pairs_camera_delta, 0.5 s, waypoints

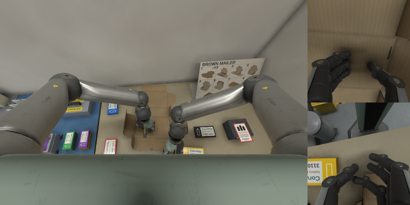R 111 296 719, 2 75 66, -100 0 4, 18, tips 0 -10 145, 23 31 147, 0 26 146, -23 -8 133. L -51 164 820, 0 50 87, -100 -3 2, 34, tips 0 27 145, 23 -25 147, 0 -25 146, -23 -26 146. Base. Head 0 60. Camera 813, 0 -50 -87

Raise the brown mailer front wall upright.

R: position x=+2 y=-67 z=-1 rotation rx=+0.3 ry=+0.1 rz=+0.1 grip=+1 thumb thumb_x=+0 thumb_y=+0 thumb_z=+0 index index_x=+0 index_y=+0 index_z=+0 middle middle_x=+0 middle_y=+0 middle_z=+1 ring ring_x=+0 ring_y=-2 ring_z=-2 | L: position x=-1 y=+2 z=+5 rotation rx=+0.0 ry=+0.4 rz=-0.2 grip=+1 thumb thumb_x=+0 thumb_y=+0 thumb_z=+1 index index_x=+0 index_y=+1 index_z=+0 middle middle_x=+0 middle_y=+0 middle_z=+0 ring ring_x=+0 ring_y=+0 ring_z=+0 | base forward=+0 left=+0 turn_left=+0.0
